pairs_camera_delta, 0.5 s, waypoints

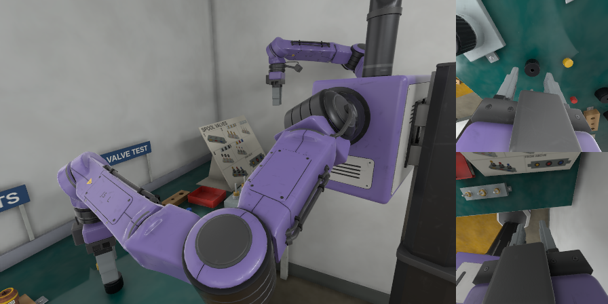R 212 -214 971, 5 96 28, 41 -27 87, 31. L -257 246 490, 5 96 28, -47 -22 85, 56. Base. Camera 419, -5 -96 -27

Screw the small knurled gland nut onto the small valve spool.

R: position x=+0 y=+0 z=+0 | L: position x=+0 y=+41 z=+12 rotation rx=-0.1 ry=-0.1 rz=+0.2 | base forward=+0 left=+0 turn_left=+0.0
